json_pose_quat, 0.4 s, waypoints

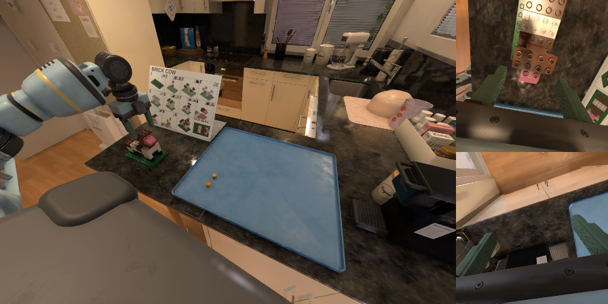R 289 -285 1169, 0 0 -100, 0 100 0, 110. L 402 551 1061, 1 1 -100, 100 8 1, 71. Base. Head 30 43. Camera 149 42 1386, 64 36 -68, 49 -87 0
{"right": {"position": [0.289, -0.285, 1.169], "rotation": [0.001, 0.000, 1.000, 0.000], "gripper": 0.110}, "left": {"position": [0.402, 0.551, 1.061], "rotation": [0.001, 0.680, 0.734, 0.007], "gripper": 0.071}, "base": [0.000, 0.000, 0.000], "head": [0.518, 0.750]}

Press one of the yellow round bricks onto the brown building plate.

{"right": {"position": [0.289, -0.286, 1.168]}, "left": {"position": [0.422, 0.390, 1.036], "rotation": [0.002, 0.680, 0.734, 0.001], "gripper": 0.028}}
